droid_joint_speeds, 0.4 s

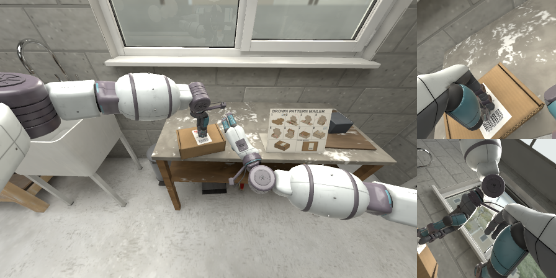R joints 77 57 -80 127 123 62 -100, 714 -140 964, 95 -7 -29, 29 44 85, 70, tips 21 13 153, 30 103 154, 6 103 154. L joints 120 25 -103 92 65 -70 77, 797 -18 866, -21 -1 -98, -98 -5 21, 0, tips 18 -51 149, 32 -60 154, 5 -64 154. Torso joints 404. Base. Head -4 43. Camera 228 -6 1361, 73 -5 -68, -7 -100 0

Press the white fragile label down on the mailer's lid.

[0.00, 0.00, 0.00, 0.01, 0.00, 0.00, 0.00, 0.41, 0.000, 0.000, 0.000, 0.000, 0.000, 0.000, 0.000, 0.000, 0.000, 0.03, 0.03, 0.04, 0.15, -0.01, -0.09, 0.09, 1.00, 0.007, -0.046, -0.015, -0.004, 0.031, -0.014, 0.001, 0.015, -0.007, 0.000, 0.000, 0.000, 0.000, 0.00, 0.00]
